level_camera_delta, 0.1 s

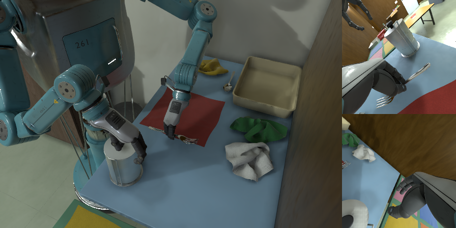R -112 550 424, 0 100 0, 87 0 -49, 49, tips 15 15 124, 21 79 125, 4 79 125. L 1 723 642, 0 100 0, 34 1 94, 2, tips 15 -37 124, 22 -53 126, 5 -54 126. Base. Camera 1582, 0 70 72, 100 0 0

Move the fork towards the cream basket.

R500500500500500500499t501500500i500500500m500500500 L502499502500497499499t502481493i498513495m500507497 B500500500
